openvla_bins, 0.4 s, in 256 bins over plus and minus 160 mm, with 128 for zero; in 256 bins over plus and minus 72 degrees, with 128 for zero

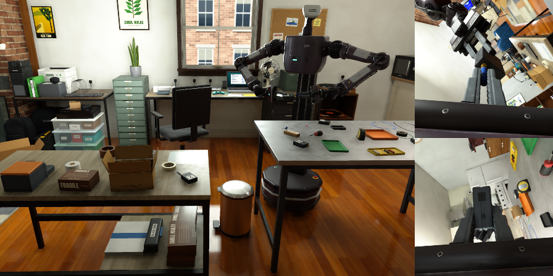R 530 -288 1970, 75 27 -60, 11 85 51, 24. L 631 -293 1958, -99 3 14, -3 91 -41, 8. Base. Camera 710, 1 -94 -34

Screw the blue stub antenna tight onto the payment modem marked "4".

128 128 128 128 128 128 0 129 128 129 37 131 141 0 128 128 128
